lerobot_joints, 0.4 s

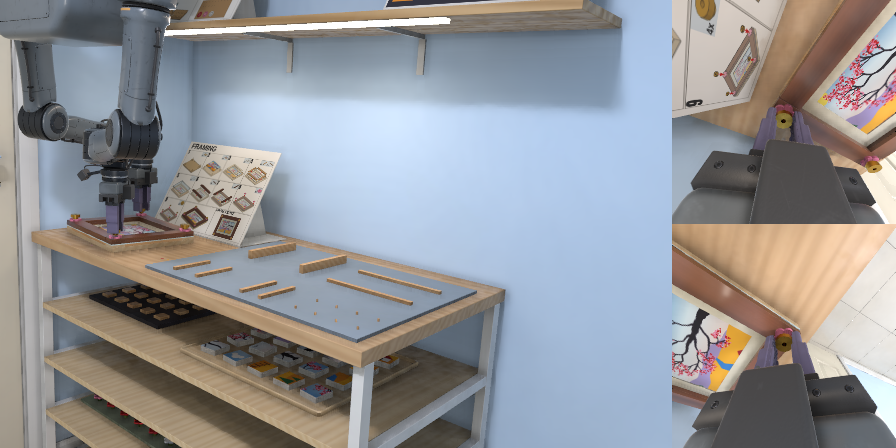R joints -2 -3 -73 84 42 -86 83, 182 113 64, 0 0 -100, -78 -63 0, 23. L joints 2 4 20 83 -43 -85 -51, 416 351 63, 0 0 -100, -96 -27 0, 23. Torso joints 620. Base. Camera -679 -1320 402, 76 62 -18, 64 -77 6
{"right_j1.pos": -2.0, "right_j2.pos": -3.2, "right_j3.pos": -73.2, "right_j4.pos": 84.2, "right_j5.pos": 41.6, "right_j6.pos": -85.7, "right_j7.pos": 82.6, "right_grip.pos": 25, "left_j1.pos": 2.3, "left_j2.pos": 4.0, "left_j3.pos": 20.4, "left_j4.pos": 83.1, "left_j5.pos": -43.5, "left_j6.pos": -85.5, "left_j7.pos": -51.4, "left_grip.pos": 25, "t1.pos": 619.6, "forward.pos": 0.0, "left.pos": 0.0, "turn_left.pos": 0.0}

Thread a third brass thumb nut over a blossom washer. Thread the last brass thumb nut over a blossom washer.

{"right_j1.pos": -3.7, "right_j2.pos": -6.8, "right_j3.pos": -72.3, "right_j4.pos": 81.0, "right_j5.pos": 57.5, "right_j6.pos": -83.4, "right_j7.pos": 104.6, "right_grip.pos": 0, "left_j1.pos": 2.2, "left_j2.pos": 4.1, "left_j3.pos": 20.2, "left_j4.pos": 82.9, "left_j5.pos": -43.4, "left_j6.pos": -85.3, "left_j7.pos": -51.4, "left_grip.pos": 0, "t1.pos": 619.4, "forward.pos": 0.0, "left.pos": 0.0, "turn_left.pos": 0.0}
